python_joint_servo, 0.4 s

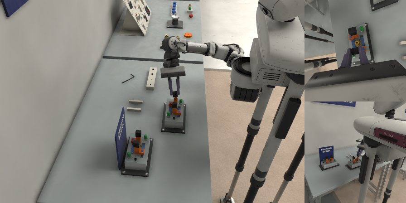R joints 90 79 -75 126 -56 98 -52, 528 -74 127, -21 53 -82, 98 13 -17, 21. Torso joints 624. Base. Camera 420 970 952, 16 -75 -64, -98 -20 0
arm.servo_j([1.571, 1.385, -1.306, 2.197, -0.975, 1.715, -0.908])
arm.gripper.move(0.021)
torso.move(0.624)
base.move(0.000, 0.000, 0.000)

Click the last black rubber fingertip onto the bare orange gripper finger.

arm.servo_j([1.580, 1.397, -1.298, 2.238, -1.001, 1.702, -0.891])
arm.gripper.move(0.000)
